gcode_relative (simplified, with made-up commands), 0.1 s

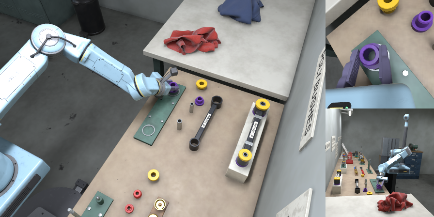R 680 -365 53, 72 -40 -57, -49 -87 -1, 34. Camera 58 -659 843, 51 30 -80, 46 -89 -4

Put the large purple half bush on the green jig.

G91 G1 X-0.5 Y-1.1 Z-4.1 A0.0 B0.0 C0.0 S0.7
